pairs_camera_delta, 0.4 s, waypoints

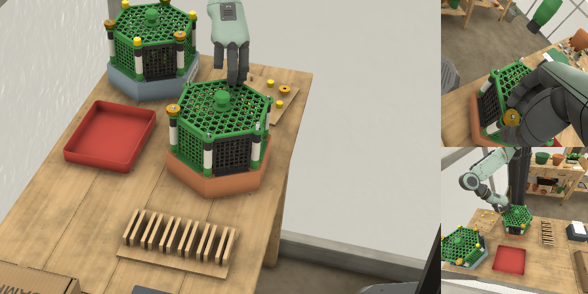R 30 -171 1470, -3 75 66, 10 66 -75, 34, tips 20 29 149, 30 83 150, 8 83 149, -13 48 80. Camera 1038, 3 -75 -67

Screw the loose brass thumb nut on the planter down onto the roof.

position x=-1 y=+2 z=+0 rotation rx=+0.0 ry=+0.4 rz=+0.3 grip=-13 thumb thumb_x=+0 thumb_y=+8 thumb_z=+0 index index_x=+0 index_y=-7 index_z=+0 middle middle_x=+0 middle_y=-7 middle_z=+0 ring ring_x=+0 ring_y=+0 ring_z=+0
